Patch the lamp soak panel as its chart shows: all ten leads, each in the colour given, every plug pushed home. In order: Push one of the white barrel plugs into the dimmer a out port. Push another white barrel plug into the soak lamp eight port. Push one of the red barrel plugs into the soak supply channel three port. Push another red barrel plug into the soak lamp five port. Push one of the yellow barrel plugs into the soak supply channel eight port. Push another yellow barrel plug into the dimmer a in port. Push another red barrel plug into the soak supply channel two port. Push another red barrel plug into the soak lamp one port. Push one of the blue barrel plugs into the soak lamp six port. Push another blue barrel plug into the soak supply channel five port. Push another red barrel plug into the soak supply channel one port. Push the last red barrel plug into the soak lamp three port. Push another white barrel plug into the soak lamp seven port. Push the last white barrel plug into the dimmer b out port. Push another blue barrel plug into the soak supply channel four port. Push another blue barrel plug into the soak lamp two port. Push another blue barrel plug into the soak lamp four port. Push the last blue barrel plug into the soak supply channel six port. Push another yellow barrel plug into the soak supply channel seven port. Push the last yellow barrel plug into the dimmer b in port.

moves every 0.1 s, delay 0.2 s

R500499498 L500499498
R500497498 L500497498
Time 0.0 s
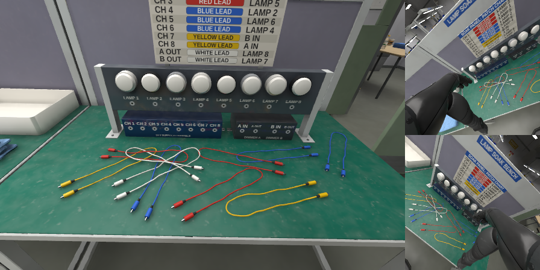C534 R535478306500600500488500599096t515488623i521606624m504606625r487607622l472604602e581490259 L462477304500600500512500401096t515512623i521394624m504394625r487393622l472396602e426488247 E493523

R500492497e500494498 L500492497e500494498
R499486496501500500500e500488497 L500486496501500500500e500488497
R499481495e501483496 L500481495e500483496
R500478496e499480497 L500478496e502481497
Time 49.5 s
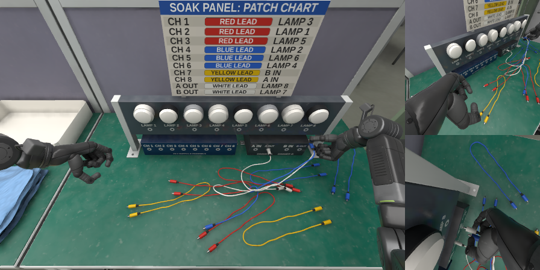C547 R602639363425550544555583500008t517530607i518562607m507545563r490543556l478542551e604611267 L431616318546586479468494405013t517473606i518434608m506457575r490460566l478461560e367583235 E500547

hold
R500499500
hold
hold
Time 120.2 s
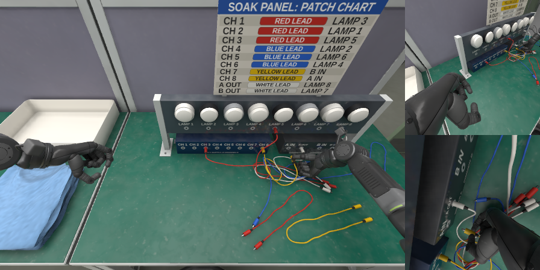C547 R592664361419543541547588499001t518535606i519556608m507546563r490543556l478542551e613604263 L431616318546586479468494405013t517473606i518434608m506457575r490460566l478461560e367583235 E500547

hold
R500499501
R501499507501500500500m500500501l500499501
R501499514
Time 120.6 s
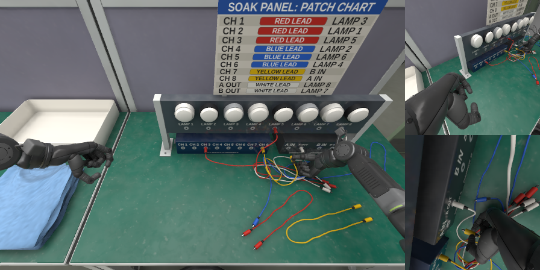C547 R592664361420543541547588499001t517535606i518556608m507546562r490544555l478542550e613604264 L431616318546586479468494405013t517473606i518434608m506457575r490460566l478461560e367583235 E500547

R500499517
R499499517
R500499513
R501498510t502512494i503488493l501500500
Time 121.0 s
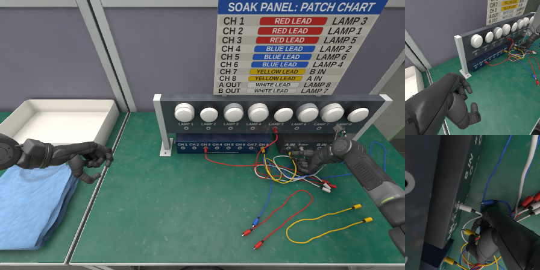C547 R592664365419543541547588500001t517535606i518556608m507546563r490544555l477542551e610604268 L431616318546586479468494405013t517473606i518434608m506457575r490460566l478461560e367583235 E500547

R501498508t502514492i503486491r500500501
R501497507t502516491i503484490
R501496506t502518490i504483489
R502496506t502520488i504481487
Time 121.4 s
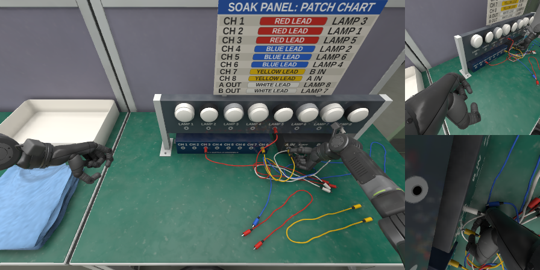C547 R592664369420543542547588499001t518535606i518556608m507546563r490544555l478542551e607604273 L431616318546586479468494405013t517473606i518434608m506457575r490460566l478461560e367583235 E500547

Rt503520487i504480486
hold
hold
R501496504499499499500
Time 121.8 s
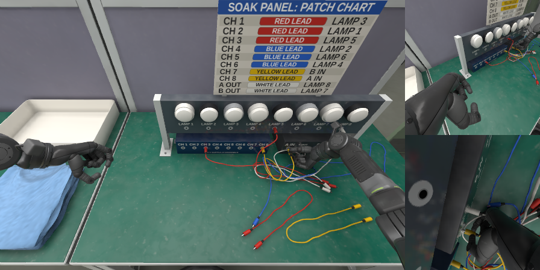C547 R592664371420543542546589499000t517535606i519556608m507546563r490544556l478542551e606603274 L431616318546586479468494405013t517473606i518434608m506457575r490460566l478461560e367583236 E500547

R501494504498500499500
R500494505497501500500
R500494507497501500500
R501495509
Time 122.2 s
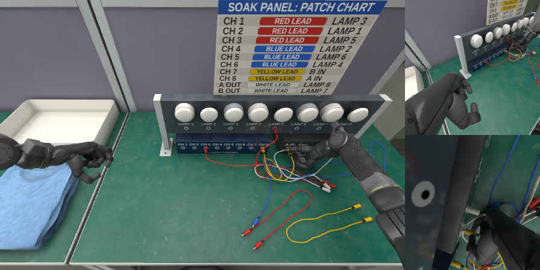C547 R592664371420544542547588497000t517535606i519556608m507546563r490544556l478542551e606603275 L431616318546586479468494405013t517473606i518434608m506457575r490460566l478461560e367583236 E500547

R501495511
R501495512
R500495512
hold
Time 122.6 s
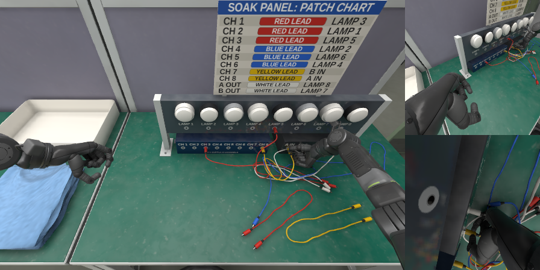C547 R592664372421544542546589493000t516536606i519556608m507546563r490544556l478542551e605602278 L431616318546586479468494405013t517473606i518434608m506457575r490460566l478461560e367583236 E500547

R500494511
hold
hold
hold
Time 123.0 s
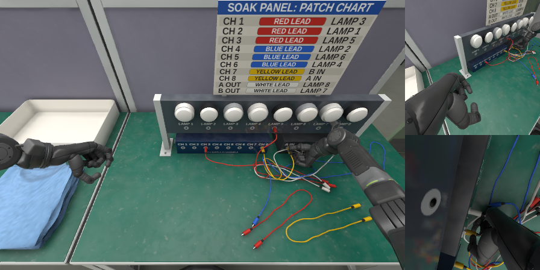C547 R593664373421545542546588493000t515536606i518556608m507546563r490544556l478542551e604602279 L431616318546586479468494405013t517473606i518434608m506457575r490460566l478461560e367583236 E500547

hold
R498495503499499499500
R498495500497500499500
hold
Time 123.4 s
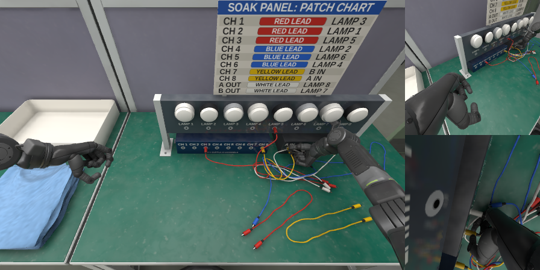C547 R593664373421544542546588493000t515536606i519556608m507546563r490544556l478542551e604602279 L431616318546586479468494405013t517473606i518434608m506457575r490460566l478461560e367583236 E500547

R499496503
R499495505
R500495506
R500495508
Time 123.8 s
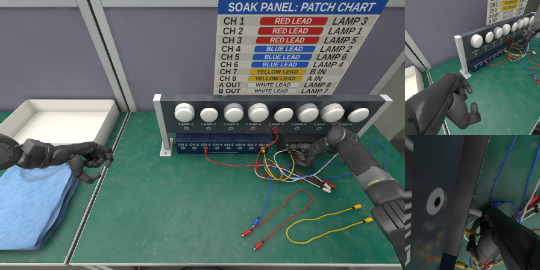C547 R592663372422546542546588490000t517535606i519556608m507546563r490544556l478542551e604601278 L431616318546586479468494405013t517473606i518434608m506457575r490460566l478461560e367583235 E500547

R500495508
R500495508
hold
hold
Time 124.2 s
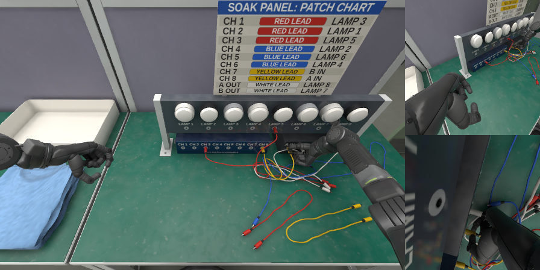C547 R592663373422546542546588489000t516536606i519556608m507546563r490544556l478542551e604601280 L431616318546586479468494405013t517473606i518434608m506457575r490460566l478461560e367583236 E500547

R500497503
R501498499t503514492i503486491m500499503r500499501l500499501
R501499498t502503498i501500497m499499506r500497505l501498505
R501498497t501494500i499509499m499499509r500497508
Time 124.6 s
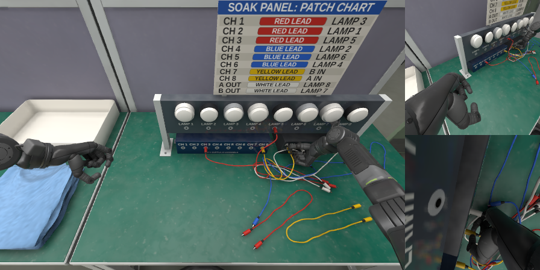C547 R592663373422546542546588490000t517535606i519556608m507545563r490544556l478542551e604601279 L431616318546586479468494405013t517473606i518434608m506457575r490460566l478461560e367583236 E500547

R501498488t500493500i498511499m500500506r500499504
R501496476t500491501i498510500m500501503r500500502l500500502e520501474
R501489462500499498500t500496500i499506500m500500502r500500502l500500502e532498460
R499481453500498497500t500499500i500501500m500499503r500499503e537491451
